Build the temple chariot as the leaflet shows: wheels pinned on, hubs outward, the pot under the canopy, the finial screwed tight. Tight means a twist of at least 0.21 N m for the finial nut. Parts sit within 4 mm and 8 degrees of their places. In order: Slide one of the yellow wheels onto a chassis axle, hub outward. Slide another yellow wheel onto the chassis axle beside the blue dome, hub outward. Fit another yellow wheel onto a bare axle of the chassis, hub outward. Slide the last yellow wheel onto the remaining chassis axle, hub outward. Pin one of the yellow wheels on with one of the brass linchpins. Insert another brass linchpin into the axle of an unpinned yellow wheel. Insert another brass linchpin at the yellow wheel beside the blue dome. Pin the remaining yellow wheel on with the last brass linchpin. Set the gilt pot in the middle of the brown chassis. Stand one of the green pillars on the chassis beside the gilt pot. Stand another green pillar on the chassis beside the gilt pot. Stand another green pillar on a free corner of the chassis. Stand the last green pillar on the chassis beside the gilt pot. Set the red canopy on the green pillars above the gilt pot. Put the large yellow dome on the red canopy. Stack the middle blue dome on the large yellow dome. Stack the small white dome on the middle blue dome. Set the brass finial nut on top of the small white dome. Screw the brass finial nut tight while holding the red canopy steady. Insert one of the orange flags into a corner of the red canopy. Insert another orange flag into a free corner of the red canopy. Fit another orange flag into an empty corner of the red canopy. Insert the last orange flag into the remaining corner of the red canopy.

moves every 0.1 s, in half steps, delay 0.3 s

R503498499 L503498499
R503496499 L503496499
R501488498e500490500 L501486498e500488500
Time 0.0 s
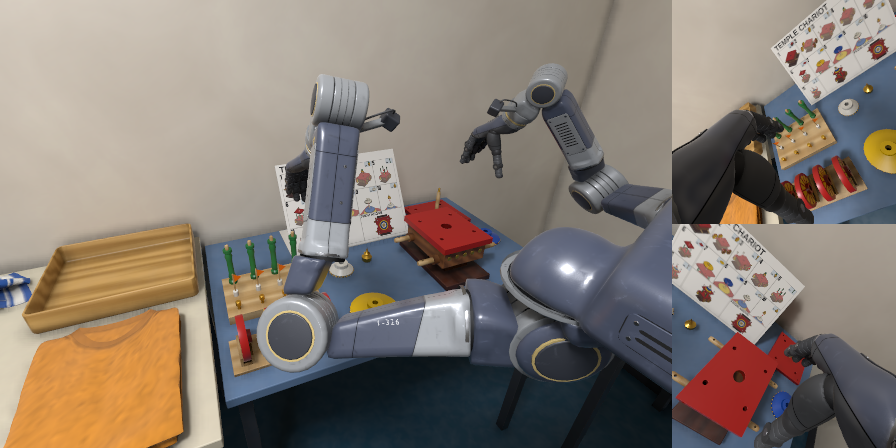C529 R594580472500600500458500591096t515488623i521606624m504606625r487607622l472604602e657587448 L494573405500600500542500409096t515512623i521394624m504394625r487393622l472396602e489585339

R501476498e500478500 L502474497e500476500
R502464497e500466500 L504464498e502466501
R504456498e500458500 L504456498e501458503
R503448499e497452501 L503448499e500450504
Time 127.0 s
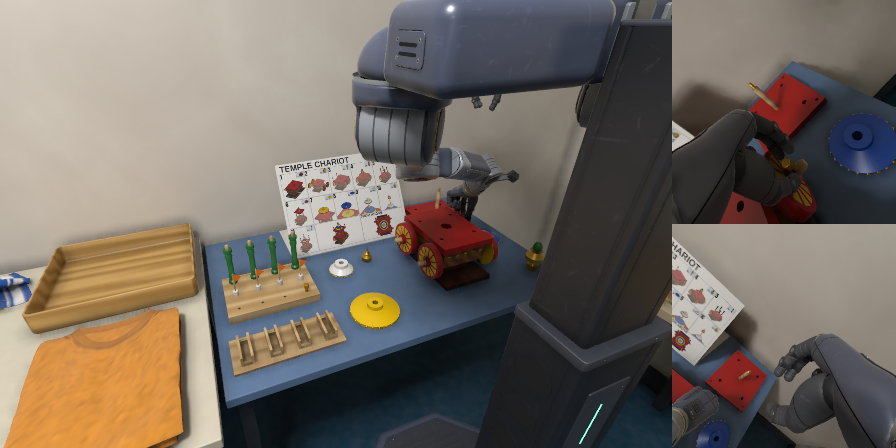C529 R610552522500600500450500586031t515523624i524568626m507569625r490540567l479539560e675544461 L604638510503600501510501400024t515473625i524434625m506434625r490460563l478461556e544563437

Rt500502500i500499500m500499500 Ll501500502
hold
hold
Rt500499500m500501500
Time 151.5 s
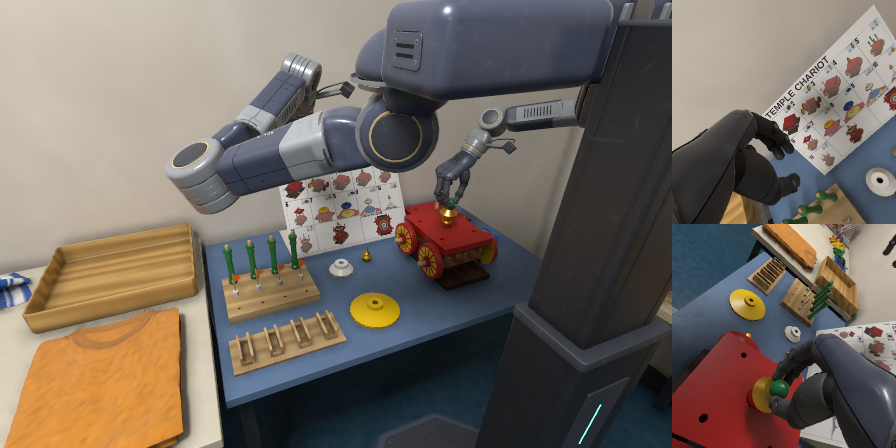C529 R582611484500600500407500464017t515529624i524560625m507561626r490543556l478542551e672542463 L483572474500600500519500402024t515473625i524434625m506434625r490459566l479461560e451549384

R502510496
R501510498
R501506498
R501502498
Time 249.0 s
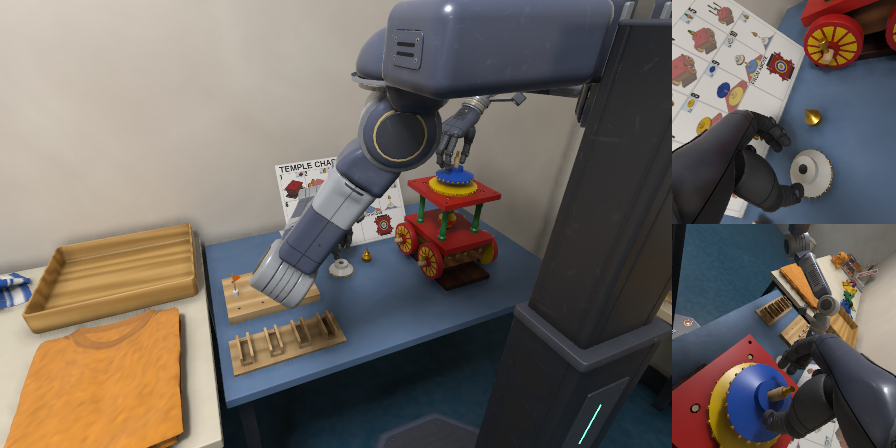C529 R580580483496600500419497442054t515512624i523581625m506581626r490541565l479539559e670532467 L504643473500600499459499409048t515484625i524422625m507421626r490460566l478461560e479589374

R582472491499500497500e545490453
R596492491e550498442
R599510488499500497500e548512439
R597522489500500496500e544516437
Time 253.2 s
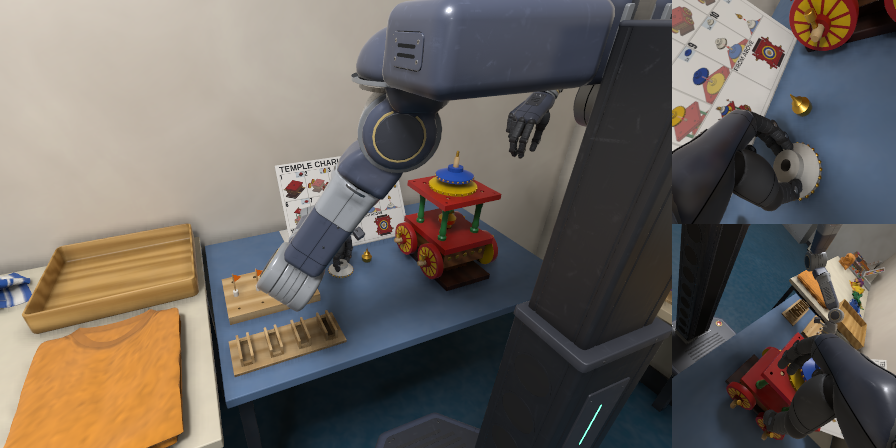C529 R624572479500600500419500442054t515512624i523581625m506581626r490541566l479539559e690530439 L504655474500600500459500409035t515479624i524430625m507428625r490460566l478461560e481591375

L499490497t501483495i499507498m500511496r500500497
L501466498t501481495i499508498m500512496r500500497l500500498
L513444500500502500500r500500497l500500498
L534428503500506500500t501481495i499509498l500500498
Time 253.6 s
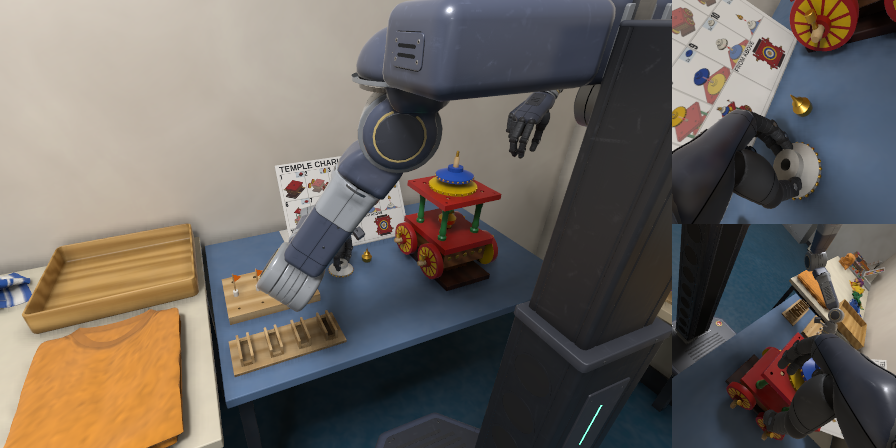C529 R624572479500600500419500442054t515512624i523581625m506581626r490541566l479539559e690530439 L504655473500600500459500409032t516476624i523430625m506428625r490460562l479461556e481591375

L548420506500510500500r500499497l500499498
L557418506500512500500
L561416507500512500500e479480543
L561416507500512500500r500499499l500499499e477476551
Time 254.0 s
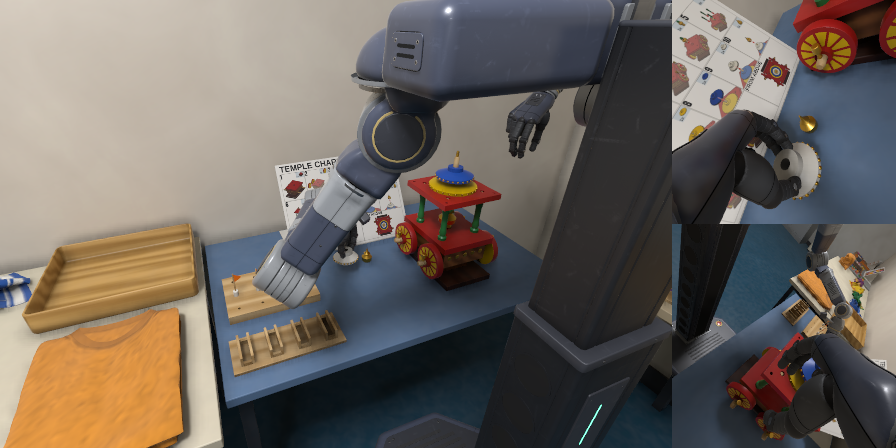C529 R624572479500600500419500442054t515512624i523581625m506581626r490541566l479539559e690530439 L509642474500600500456500410031t516476624i524430625m506429625r490460559l479461553e480590375

L561416507500512500500e482474556
L562416506500512500500i499505499m500512496l500499499e487472563
L562414506500512500500r499499499l500499499e489468568
L559416507501512498500e492464572
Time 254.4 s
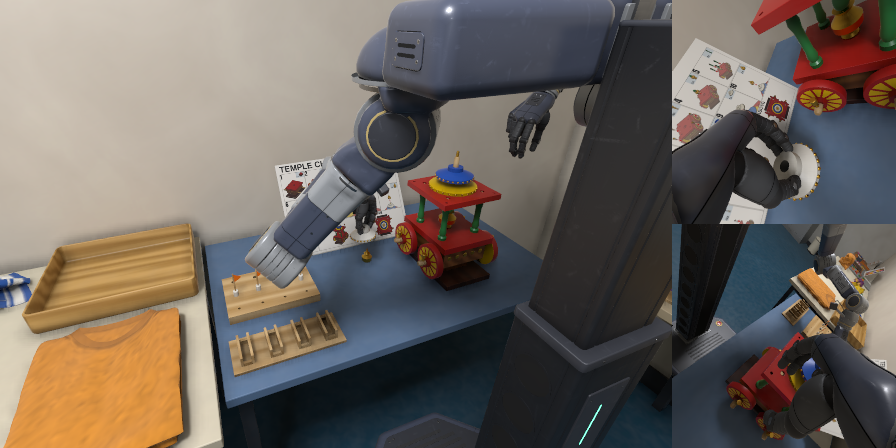C529 R624572479500600500419500442054t515512624i523581625m506581626r490541566l479539559e690530439 L521626476500600500449500414029t516475624i523433624m506429625r490459557l479460552e476586384

L561416507501512498500
L562416506500512500500
L564418507500512500500
L565420507501512498500
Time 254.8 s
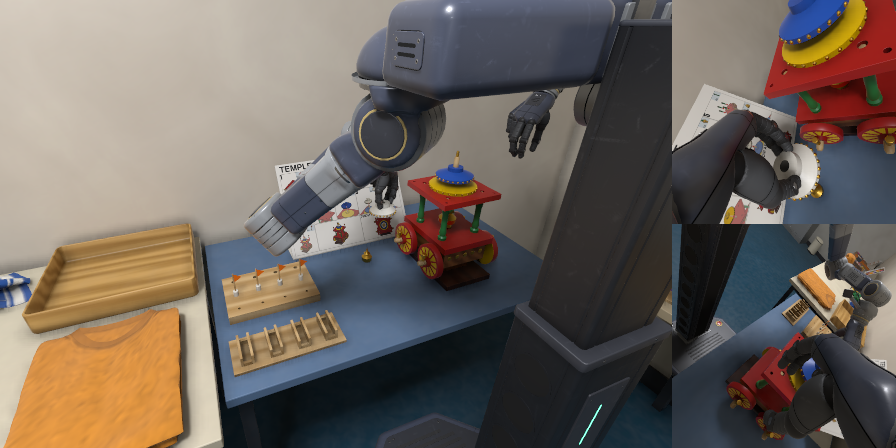C529 R624572479500600500419500442054t515512624i523581625m506581626r490541566l479539559e690530439 L536605478500600500440500420029t516475624i523433625m507429625r490458556l478458551e473579399

L565420507499512497500e522444578
L565420507500512500500
L565420507500512500500
L566422506500514500500
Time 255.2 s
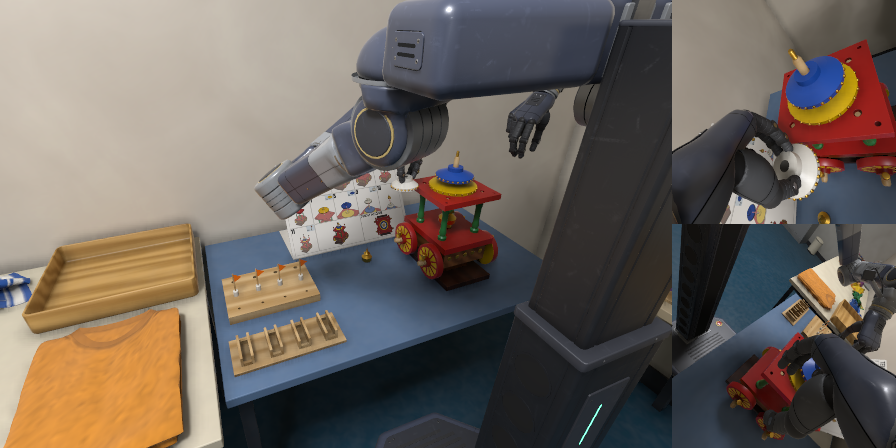C529 R624572479500600500419500442054t515512624i523581625m506581626r490541566l479539559e690530439 L551587480500600500433500426029t516475624i523433625m507429625r490458556l478458551e476570416

L566422506501514498500
L568420507501512498500
L565440507500512500500e550444544
L565476507500514500500
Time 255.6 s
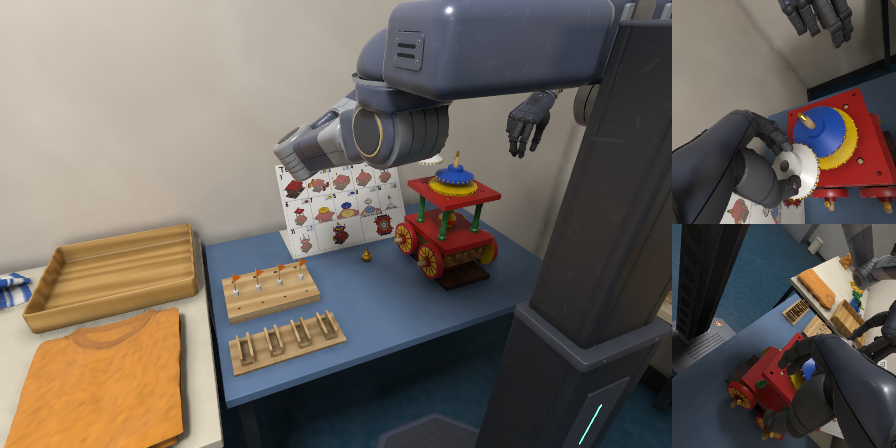C529 R624572479500600500419500442054t515512624i523581625m506581626r490541566l479539559e690530439 L566570482499600500426499433029t516475624i523433625m507429625r490458556l478458551e484557432

L551508505501510498500
L527528500t500482496r500499499
L505528498
L497514496
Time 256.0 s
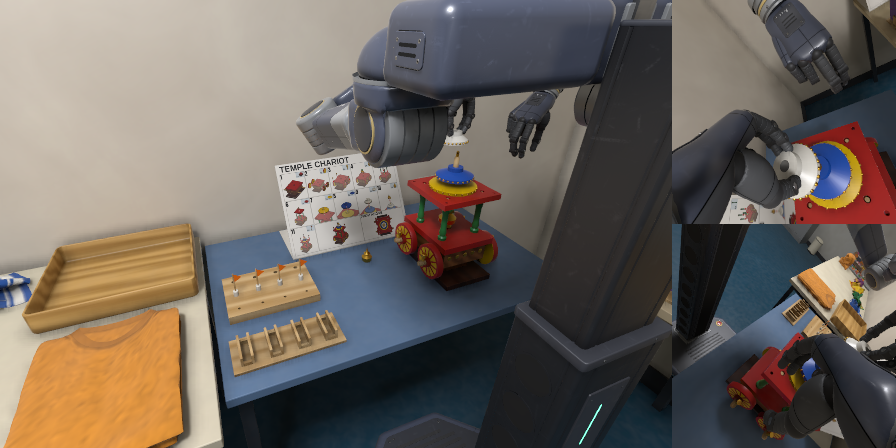C529 R625572479500600500419500442054t515512624i523581625m506581626r490541566l479539559e690530439 L579560484499600499420499440029t516475624i523433625m507429625r490458556l478458551e495546442

Lt500482495m499513495
hold
hold
L504500493503500504500
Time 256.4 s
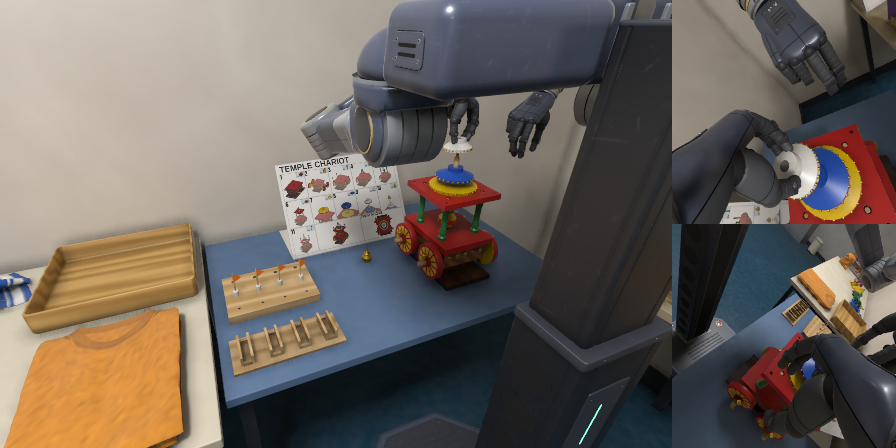C529 R624572479500600500419500442054t515512624i523581625m506581626r490541566l479539559e690530439 L582565485500600500419500441029t515475624i523433625m507429625r490457556l478458551e497549442

L503500490504500506500
L503504490
L501510494
L500512496
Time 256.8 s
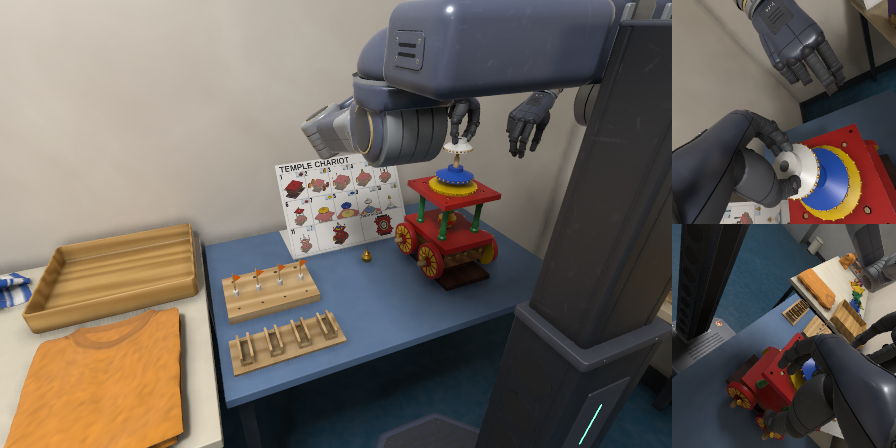C529 R624572479500600500419500442054t515512624i523581625m506581626r490541566l479539559e690530439 L583565484499600501419499441029t515475624i523433625m506429625r490457556l478458551e497548442

L497512496
hold
hold
L499498497
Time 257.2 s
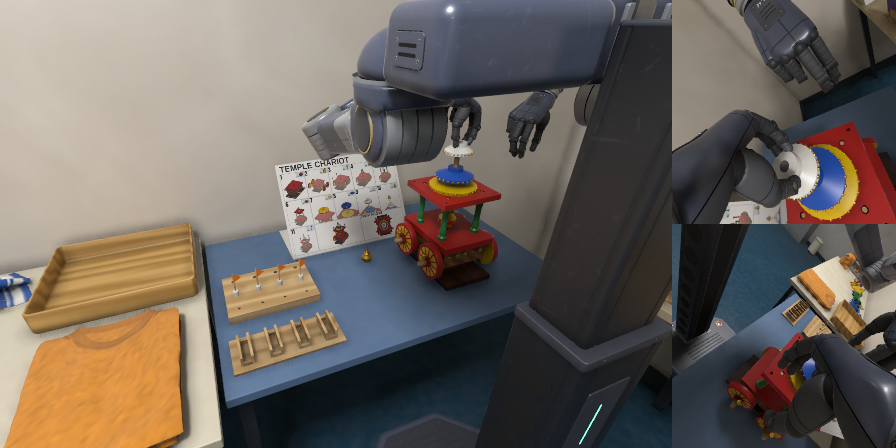C529 R624572479500600500419500442054t515512624i523581625m506581626r490541566l479539559e690530439 L583568483498600501419499441029t515475624i523433625m506429625r490457556l478458551e498549442

hold
L499500497
L499514497
L499530497
L497532496t499482495i500505499
L497526496
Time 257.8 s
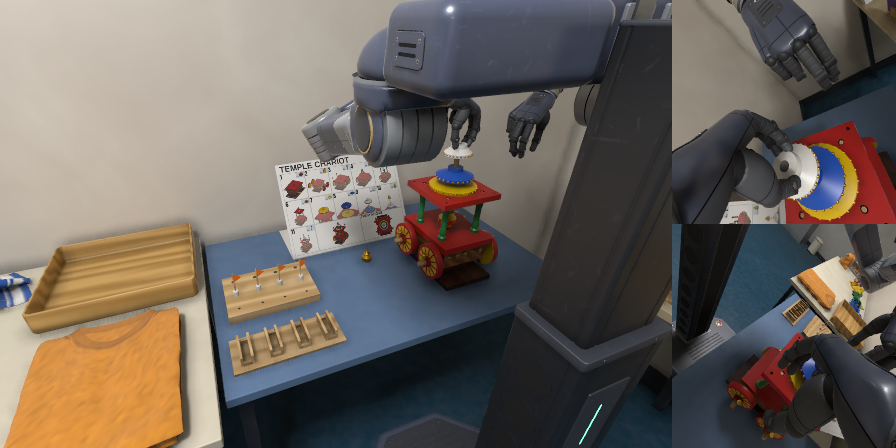C529 R624572479500600500419500442054t515512624i523581625m506581626r490541566l479539559e690530439 L583569484498600501419499441029t515475624i523433625m506429625r490457556l478458551e498550442

L499520497
L499516497
L499510497
hold
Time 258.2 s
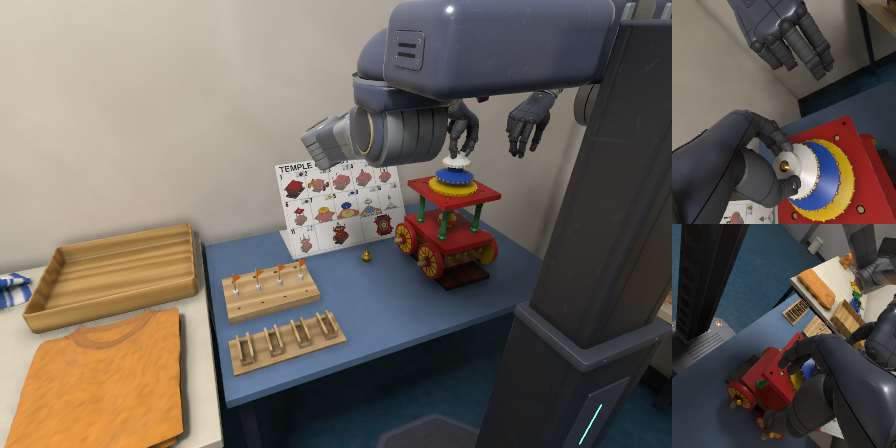C529 R624572479500600500419500442054t515512624i523581625m506581626r490541566l479539559e690530439 L583575483498600501419499441029t515475624i524433625m506429625r490457556l478458551e497554440

hold
L499498497500500500500
hold
L499500497
hold
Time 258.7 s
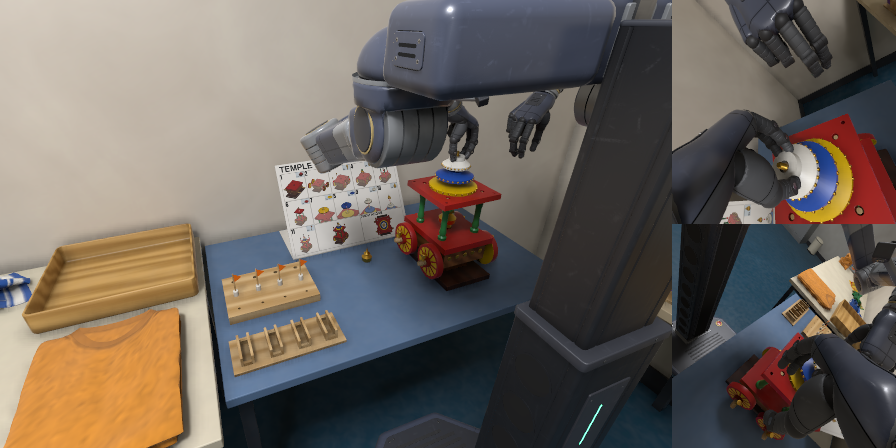C529 R624572479500600500419500442054t515512624i523581625m506581626r490541566l479539559e690530439 L583577483498600502419499441029t515475624i524433625m506430625r490457556l478458551e497555439

Rt500505500i500495500m500495500 Lt500489497i499502499m500508497
Lt500498500i500501500m500501500
Ri500495500m500495500 Lt500501500i500499500m500499500
Rt501503500i500499500 Lt500502500i500497500m500497500
Rt500501500i500499500 Lt500503500i500496500m500496500
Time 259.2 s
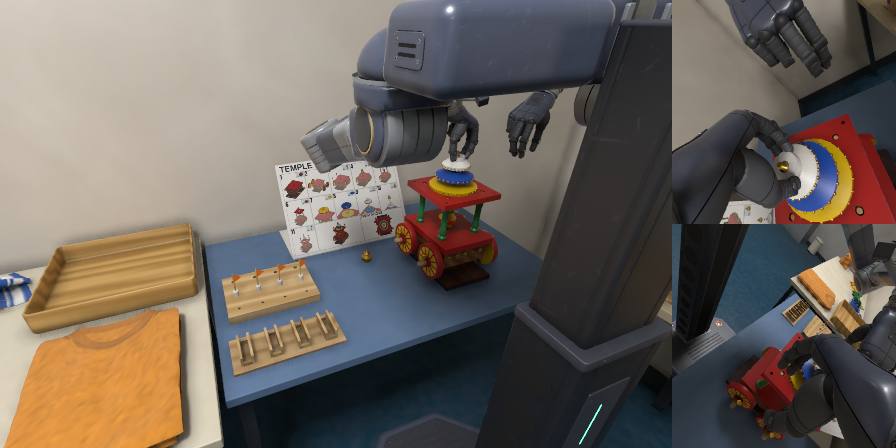C529 R624572479500600500419500442050t515514624i523579625m506579626r490541566l479539559e690530439 L583577483498600502419499441030t515476624i523433624m506429625r490457556l478458551e497555439

Rt501504500i500498500m500497500 Lt500506500i500493500m500494500r500501501l500501501
Rt500501500i500499500m500499500 Lt500510500i500489501m500491501r500501502
Lt500508500m500494501r500502506l501502505
Rm500501500 Lr500501504l501501504
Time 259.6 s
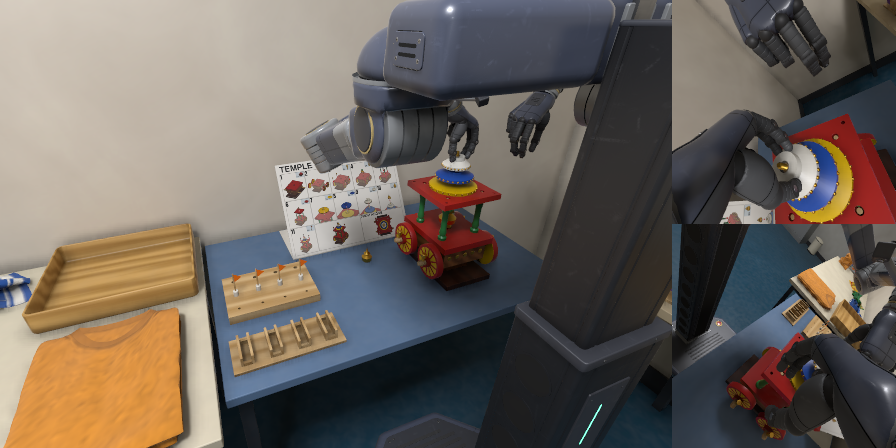C529 R624572479500600500419500442043t515518624i523576625m506576626r490541566l479539559e690530439 L583577483498600501419499441037t515479625i524430625m506426625r490457556l478458551e497555439

Rt500499500 Lt500501500i500498500l501501506
Lr500502503
Li500499500r500502503l500501504
Lr500501503l500500502
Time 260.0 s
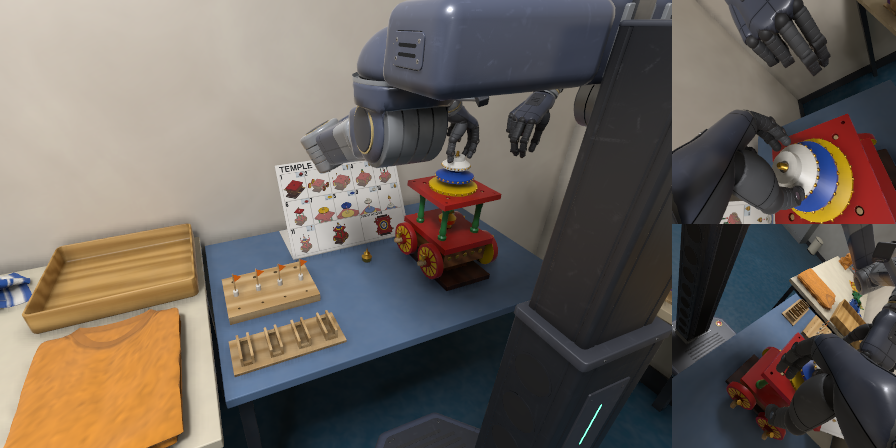C529 R624572479500600500419500442041t515519624i523575625m506575626r490541566l479539559e690530439 L583577483498600501419499441053t515488625i524420626m506419626r490459560l478460555e497555439

Lr500500502
hold
Lr500499501
L499492497r500499501
L499476497r500499501
L493458496
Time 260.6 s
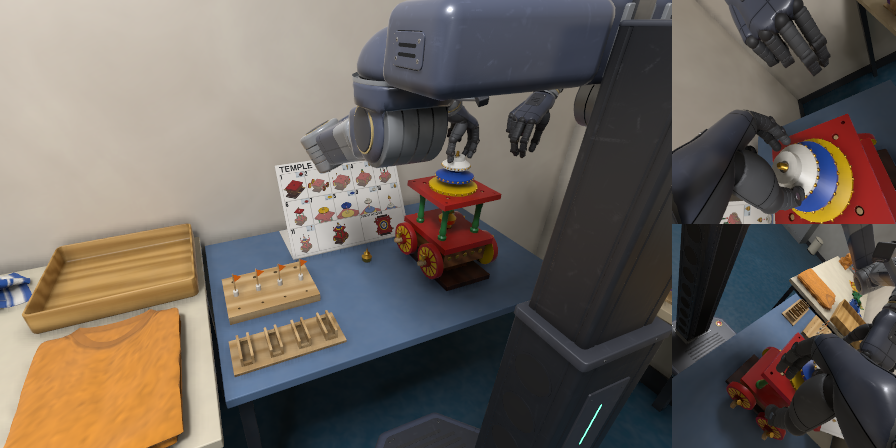C529 R624572479500600500419500442042t515518624i523575625m506575626r490541566l479539559e690530439 L583577483498600501419499441054t515488625i524419626m506419626r490461565l478461560e497555439

L482440496500498500500
Re498510504 L476442495
Re494532508 L484466497500498500500
Re490552511
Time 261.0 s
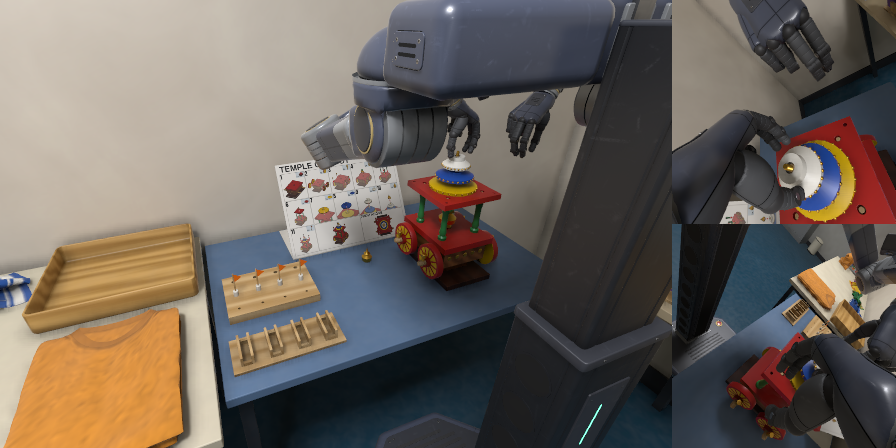C529 R624572479500600500419500442042t515518624i523575625m506575626r490541566l479539559e690530439 L583574483498600501419499441054t515488625i524419626m506419626r490460566l478461560e497553440

Re488560512
Re485558513
R492496498501506498500 L471494495500496500500
R480494499501514498500 L427488491500490500500
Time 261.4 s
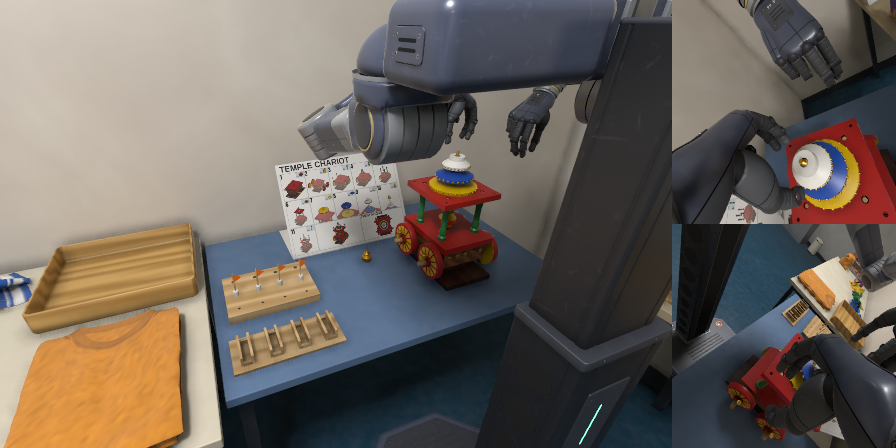C529 R624572479500600500419500442042t515518624i523575625m506575626r490541566l479539559e690536440 L580564483498600501420499440054t515488625i524419626m506419626r490460566l478461560e496549441

R468490498500522500500e503492499 L398486486501486498500e431506464
R459488498500530500500e504492497 L392486485500484500500
R458488499500534500500e504494495 L393486488500484500500
R459488502502536501500 L394486488498486499500
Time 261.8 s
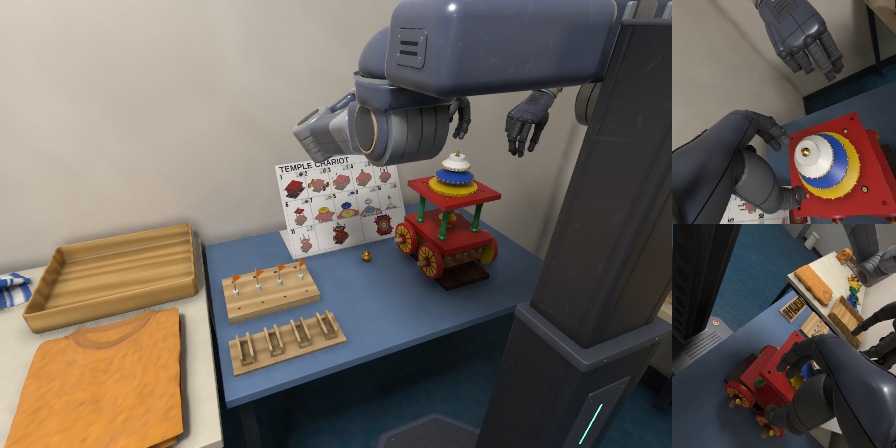C529 R623572480500600500416500446042t515518624i523575625m506575626r490541566l479539559e688543441 L573563483497600501422499437054t515488625i524419626m506419626r490460566l478461560e491550439

R457488501502536501500 L396486489498486499500
R456486499502536501500 L396486489500484500500
R456486499500536500500 L394486488500484500500
R455488500499536502500e502480505 L393486488500484500500
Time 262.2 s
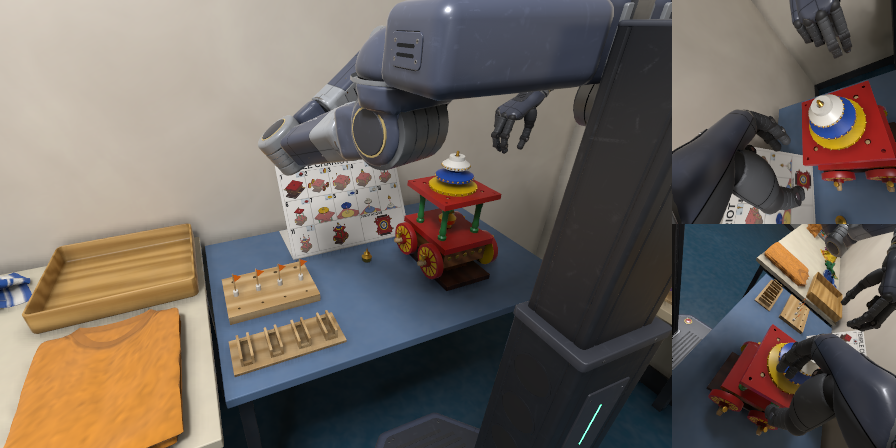C529 R614570480501600500405501469042t515518624i523575625m506575626r490541566l479539559e689541440 L549561480498600501430500428054t515488625i524419626m506419626r490460566l478461560e476552428

R455488500501536503500 L395486487500486500500
R456488499502536501500 L394486488498486499500e465498449
R457488501500536500500 L394486488498484499500
R457490501500536500500 L394486488499484502500
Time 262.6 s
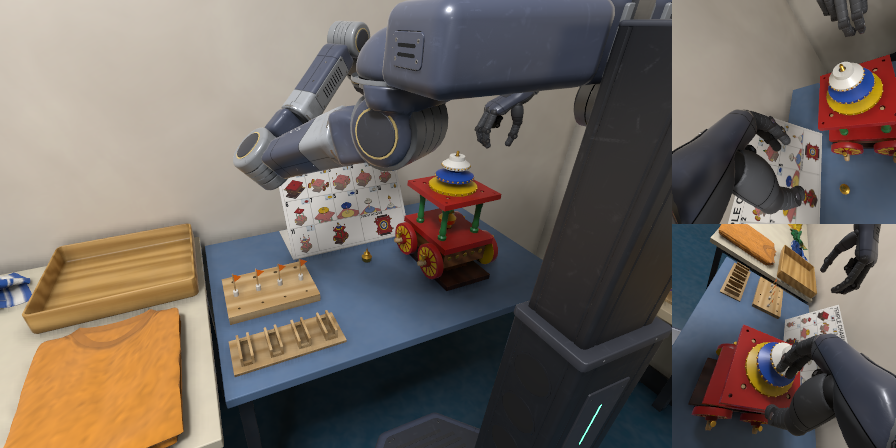C529 R604567481500600500400500496042t515518624i523575625m506575626r490541566l479539559e689538441 L526558479499600501440500420054t515488625i524419626m506419626r490460566l478461560e466555416

R456494499500536500500 L399486488499486502500
R456498499502536501500e488458525 L401486489500486500500
R457502501502536501500e481454531 L416488490500488500500
R457504501500536500500e475450537 L439492493500490500500
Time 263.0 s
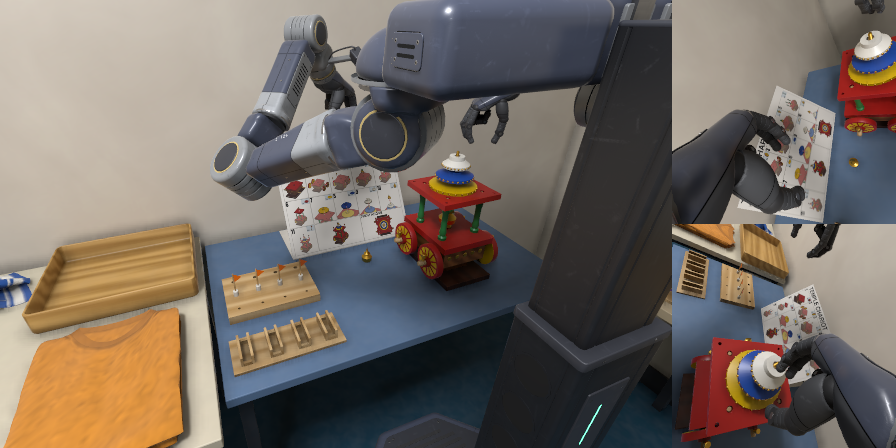C529 R596565482500600500402500520042t515518624i523575625m506575626r490541566l479539559e688532445 L505555477500600500448500415054t515488625i524419626m506419626r490460566l478461560e460555405

R458508499500536500500 L464494496
R458508499502536501500
R458510499501536503500
R458512499499536502500e444496560
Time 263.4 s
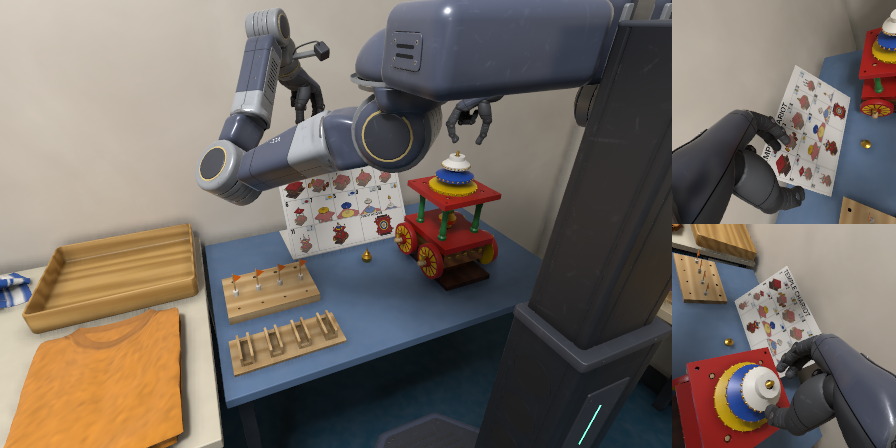C529 R585565482501600500413501549042t515518624i523575625m506575626r490541566l479539559e683522452 L484552475500600500457500410054t515488625i524419626m506419626r490460566l478461560e456554399

R459516502500538500500e433504565
R457522501500538500500
R457528501502536501500
R457532501502536501500
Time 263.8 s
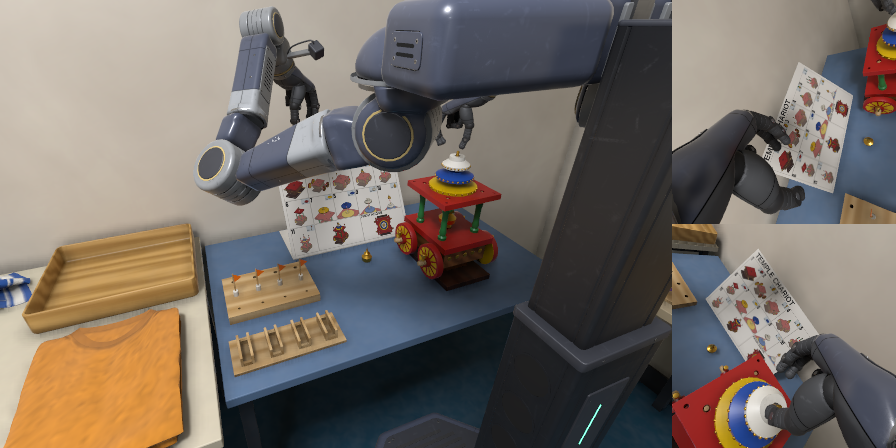C529 R575568483501600500429500570042t515518624i523575625m506575626r490541566l479539559e673515463 L482552475500600500458500409054t515488625i524419626m506419626r490460566l478461560e456554398

R458534499500536500500
R458536499500538500500
R458540499502538501500
R458542499502536501500e408520529
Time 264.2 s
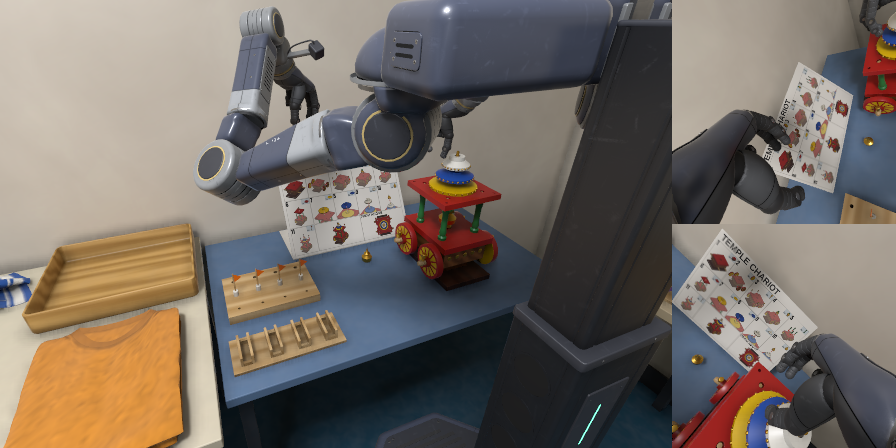C529 R566574484500600500451500587042t515518624i523575625m506575626r490541566l479539559e656515476 L482552475500600500458500409054t515488625i524419626m506419626r490460566l478461560e456554398

R459542502500536500500e408522520
R459544502500536500500e413520513
R460554500500536500500e414526507
R460564500500536500500e414540503 Le499496497
